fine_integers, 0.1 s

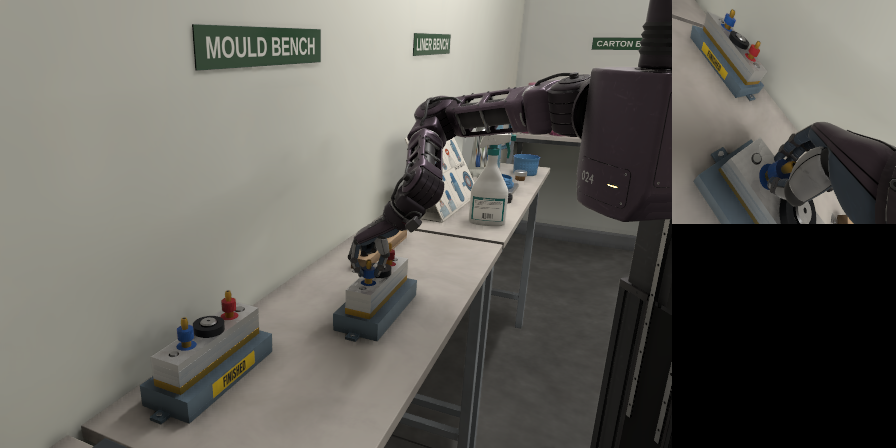R 437 -235 119, -1 -3 -100, 91 -42 0, 17, tips 13 25 104, 20 55 105, 4 56 105, -9 36 47, -18 35 43. Base. Camera 703 755 559, -19 -93 -32, -98 19 0
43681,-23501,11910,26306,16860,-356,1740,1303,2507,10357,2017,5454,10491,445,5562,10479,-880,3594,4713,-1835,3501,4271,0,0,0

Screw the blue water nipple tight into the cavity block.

43719,-23312,11866,28160,13588,-427,252,1540,4215,9794,1888,4717,10280,521,4694,10188,-862,3583,4707,-1805,3502,4264,3,8,2
